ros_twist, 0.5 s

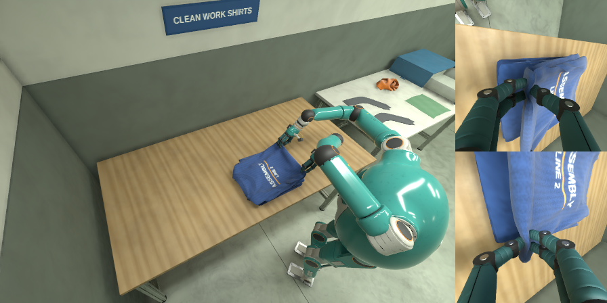R 536 -194 139, 32 43 -85, 43 73 53, 2, tips 0 -16 144, 12 3 146, -12 2 147. L 356 -91 136, 30 43 -85, 44 73 52, 2, tips 0 5 145, 12 -13 146, -12 -13 145. Base. Camera 386 739 1099, 31 -57 -76, -85 -52 4

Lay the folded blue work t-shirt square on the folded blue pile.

right_twist: {linear: {x: -0.013, y: -0.022, z: -0.066}, angular: {x: 0.12, y: -0.05, z: 0.02}}
right_gripper: {position: 0.000}
right_thumb: {thumb_x: 0.000, thumb_y: 0.000, thumb_z: 0.000}
right_index: {index_x: 0.000, index_y: 0.000, index_z: 0.000}
right_middle: {middle_x: 0.000, middle_y: 0.000, middle_z: 0.000}
left_twist: {linear: {x: -0.013, y: -0.022, z: -0.064}, angular: {x: 0.11, y: -0.09, z: 0.01}}
left_gripper: {position: 0.000}
left_thumb: {thumb_x: 0.000, thumb_y: 0.000, thumb_z: 0.000}
left_index: {index_x: 0.000, index_y: 0.000, index_z: 0.000}
left_middle: {middle_x: 0.000, middle_y: 0.000, middle_z: 0.000}
cmd_vel: {linear: {x: 0.000, y: 0.000}, angular: {z: 0.000}}
